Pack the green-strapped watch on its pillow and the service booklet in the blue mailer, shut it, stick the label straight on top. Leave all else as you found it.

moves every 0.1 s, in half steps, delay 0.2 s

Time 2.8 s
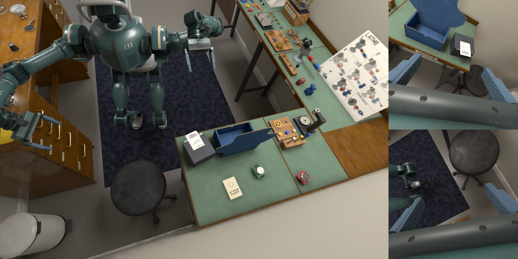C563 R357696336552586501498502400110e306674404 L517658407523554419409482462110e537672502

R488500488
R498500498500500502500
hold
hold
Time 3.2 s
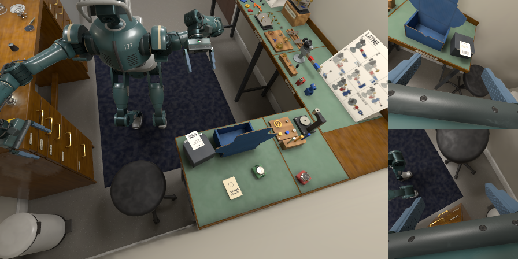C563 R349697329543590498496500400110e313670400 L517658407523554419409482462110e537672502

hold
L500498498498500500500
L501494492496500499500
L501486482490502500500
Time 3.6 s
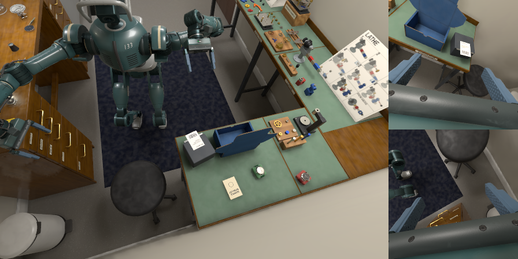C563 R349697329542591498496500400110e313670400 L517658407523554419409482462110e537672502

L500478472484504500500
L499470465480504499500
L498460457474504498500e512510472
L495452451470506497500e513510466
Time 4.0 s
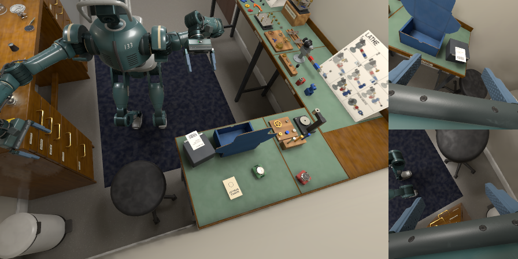C563 R349696329542591498496500400110e313670400 L517655402522547414409479465110e538673501

L492444446464510497500e512512461
L486436445460512494500
L478426444457514493500
L468420445455518491500
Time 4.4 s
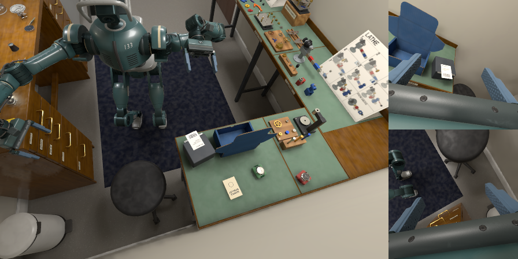C563 R349696329542591498496500400110e313670400 L516644392518526405407474475110e541675494

L457416447451520489500e511508441
L444414453449524486500e512512437
L427412463448528484500
L411416472448532480500
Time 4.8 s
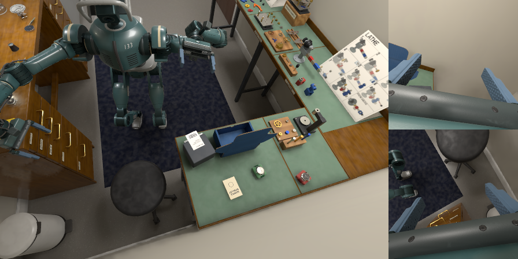C563 R349697329542591498496500400110e313670400 L509627380506492400403476496110e543676484

L395426484447536474500
Re500500502 L380438494450540468500e496496433
L363456508451542462500e490490430
L349470522454546459500e487486427
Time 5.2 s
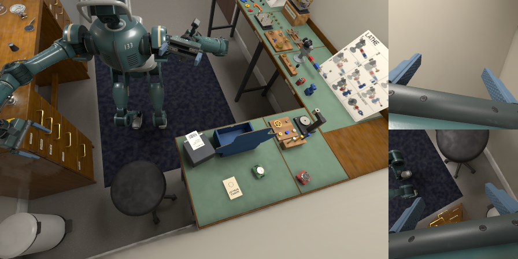C563 R349697329542591498496500400110e313670400 L489611375479458412403496525110e544678469

L349492534462552460500e486490431
L367504551473558466500
L394516561490562470500e489488464
L414532558505560468500e490486472
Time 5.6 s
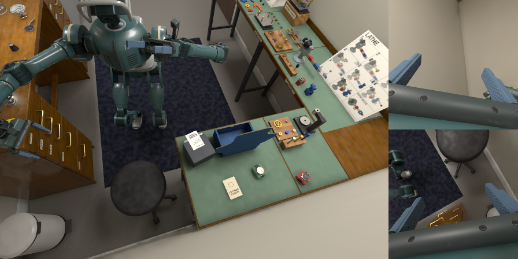C563 R349696328542591498496500400110e313670400 L459606379439447441421533552110e542675454

L428554548518552462500e490488474
L442570538527544456500e490490474
L456584524532534448500e489486476
L470594510537522445500e489486476
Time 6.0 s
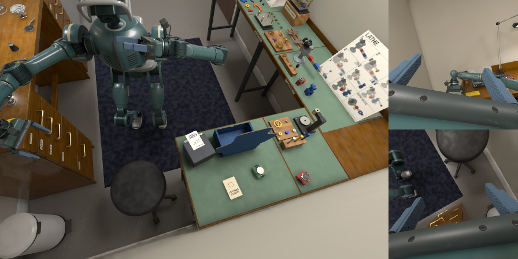C563 R349696329542591498496500400110e313670400 L441614391410468471458544580110e539673447

L486602500541510444500e489486478
L502602488543498442500e489482480
L517598478543488442500e487482478
L531592470541480446500e487482480
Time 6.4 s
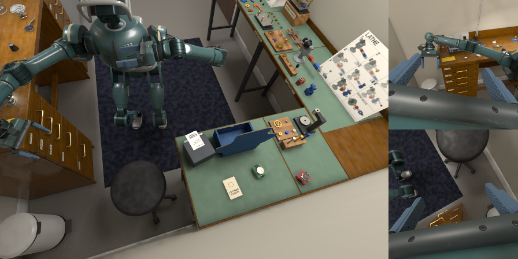C563 R349696329542591498496500400110e313670400 L435633392403511481485530594110e537670442

L543582468538472449500e489486482
L551572469536466453500e488484484
L555560468533462456500e488484484
L557548470528460462500e490486486
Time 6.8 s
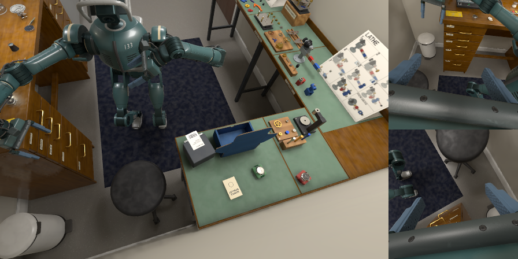C563 R349697329542591498496500400110e313670400 L442651386418552476477508597110e535667438

L557538474523460467500e492490489
L554530478518462472500e491488491
L549524481516466476500e493490493
L543516486511470479500e493490493
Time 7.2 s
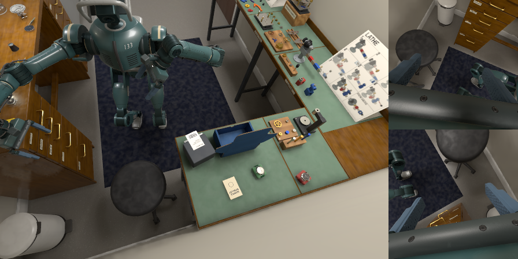C563 R349697329542591498496500400110e313670400 L454661380443576469452499588110e533664436

L534512489509476483500e493490493
L526506492506482489500e497496495
L517504495505488493500
L509502497503492496500
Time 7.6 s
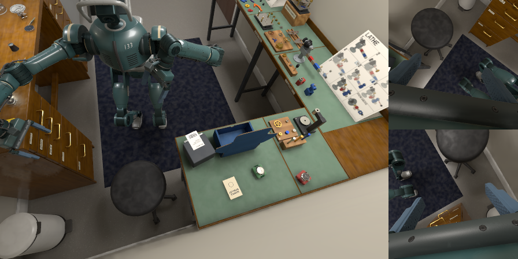C563 R349696329542591498496500400110e313670400 L462665377460585466435500576110e532662434

L502500500
hold
hold
hold
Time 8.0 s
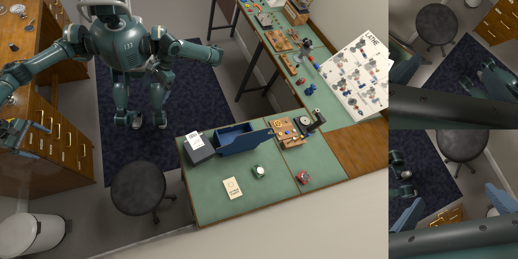C563 R349697329542591498496500400110e313670400 L464665377463587466431500573110e531662434

hold
B501502501
B503505503
B504509504
B506511505
B507514506
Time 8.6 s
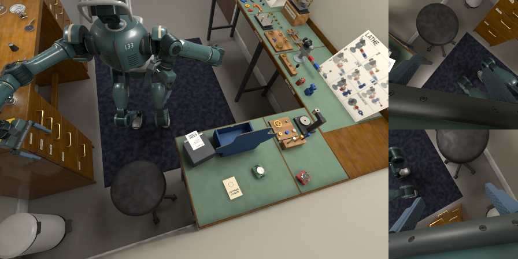C563 R351696328542591499496500400110e314670399 L466665377464587466431500572110e532662434

B509517508
B510520510
B511522511
B512524512
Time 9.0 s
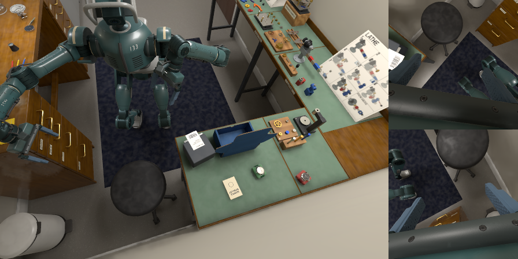C563 R361697324542591499498500400110e321670395 L474665375464587465430500571110e539662434

B513526512
B515529514
B516531515
B517533516
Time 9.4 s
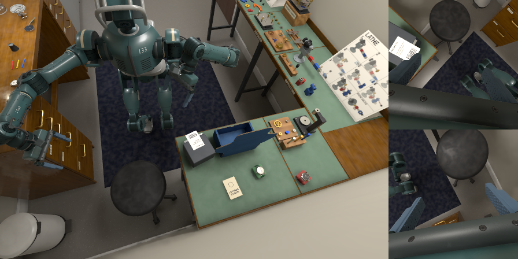C563 R377697318542591501502500400110e334670388 L488665373465587464427500569110e551662434

B517535516
B518536517
B519538518
B519539519
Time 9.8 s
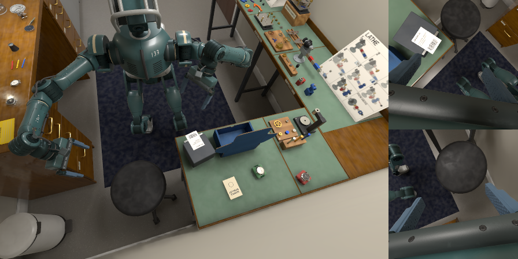C563 R399697310542591503507500400110e353670378 L508665370467587462424500565110e567662434

B519540519
B520540519
B521541520
B521542520
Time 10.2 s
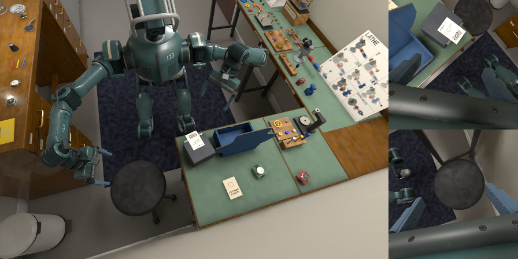C563 R426696303542591505512500401110e375670369 L531665369469587460421500561110e586662436

B521542520
B521542520
B520541520
B520541520
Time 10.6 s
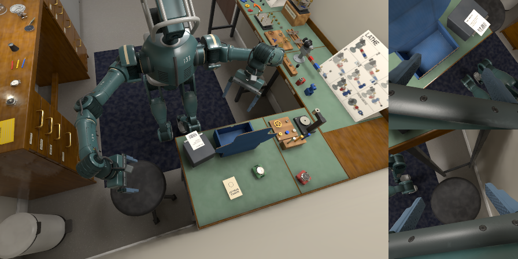C563 R454696297541591508518500402110e400670359 L555665369472587459417500556110e606662438

B520540519
B520540519
B519539519
B519538518
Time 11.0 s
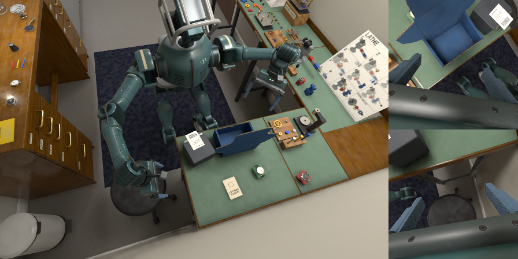C563 R482697292541591510523500403110e424670351 L579665370474587457414500551110e626662443

B518536517
B517534516
B516532516
B516531515
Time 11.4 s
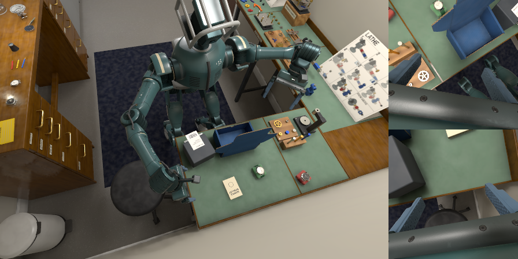C563 R508697289540591512528500404110e448670346 L601665372476587456412500547110e644662447

B515529514
B513526512
B511523511
B510521510
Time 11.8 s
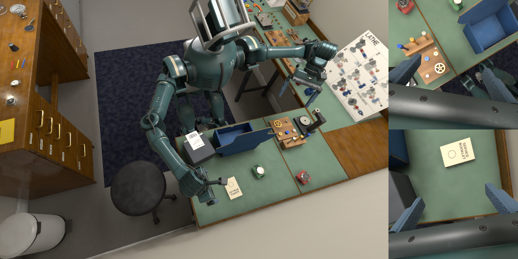C563 R529697288540591514533500405110e467670342 L618665375478587455410500543110e659662452

B510519510
B509516508
B507513506
B505511505
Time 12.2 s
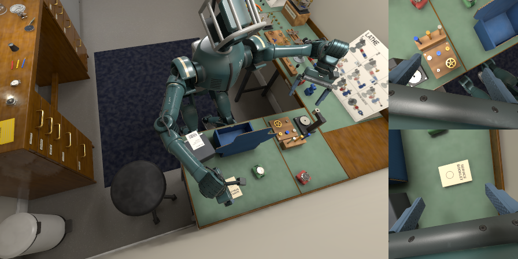C563 R544696288539591515535500406110e481670340 L630665377480586454409500540110e669662456

B504508504
B502505502
hold
hold
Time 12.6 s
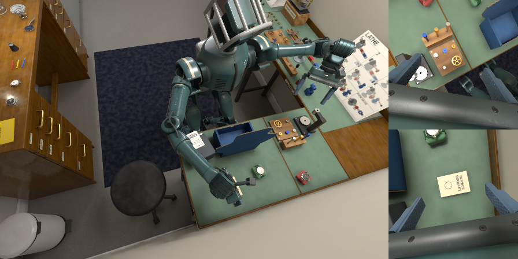C563 R550696288539591515537500407110e488670339 L636665378480586454408500539110e674662458

hold
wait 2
R500502500
R503516502
R508534505
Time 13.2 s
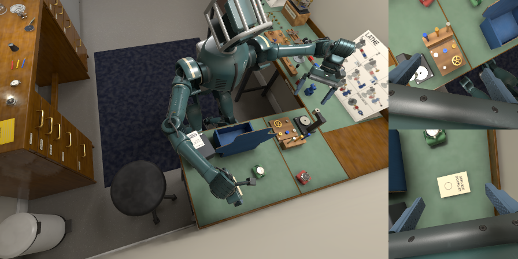C563 R550697288539591515537500407110e488670339 L636665378480587454408500539110e674662458

R514552509
R517564511
R515568510
R514566509
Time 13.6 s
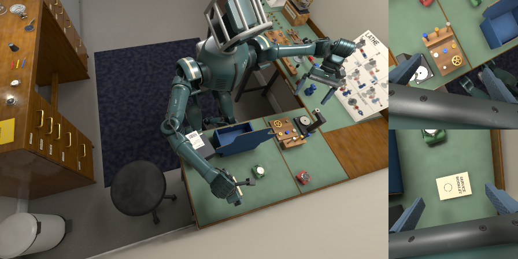C563 R552703289539591515536500407110e487673338 L636665379480587454408500539110e674662458

R512562507
R512556507500500500495
R510546504
R506534502
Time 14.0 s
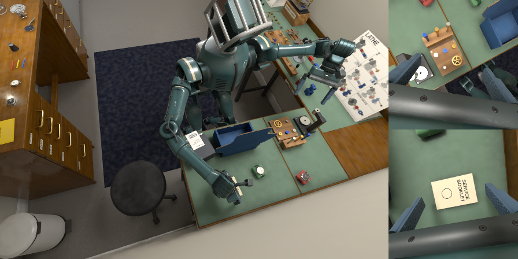C563 R555717291539591515537500407110e485680338 L636665378480587454408500539110e674662458

R504520500
hold
R500502500
R500502500500500500480
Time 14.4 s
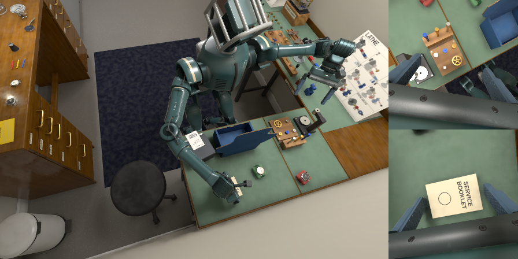C563 R556724291539591515537500407105e485683338 L636665378480587454408500539110e674662458

hold
hold
hold
hold
